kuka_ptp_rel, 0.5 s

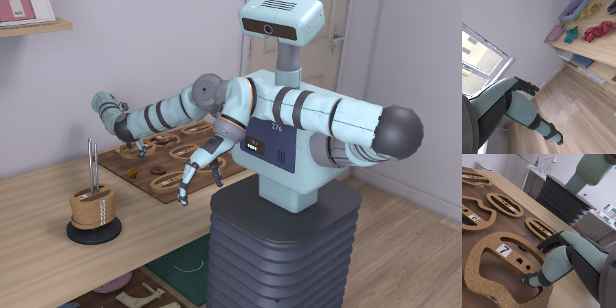R joints 39 50 126 62 -20 -154 -144, 25 -653 836, -25 -2 -97, -6 100 0, 51, tips 13 7 104, 18 72 105, 3 69 105. L joints 116 69 -79 126 113 -99 115, 432 118 1155, 0 0 -100, -100 0 0, 81, tips 13 10 103, 18 -89 104, 3 -90 105. Torso joints 257. Base. Camera 1067 780 1668, -66 -62 -42, -70 71 6

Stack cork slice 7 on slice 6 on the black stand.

R: PTP_REL {A1 0.08, A2 -0.08, A3 -0.09, A4 0.44, A5 0.04, A6 -0.11, A7 -0.25}
R: GRIP(36.3)
R: SET_thumb({thumb_x -0.8, thumb_y 1.1, thumb_z -0.9})
L: PTP_REL {A1 0.00, A2 0.35, A3 0.06, A4 0.36, A5 0.02, A6 0.04, A7 0.04}
SET_base({forward -81.1, left 15.5, turn_left -4.90})
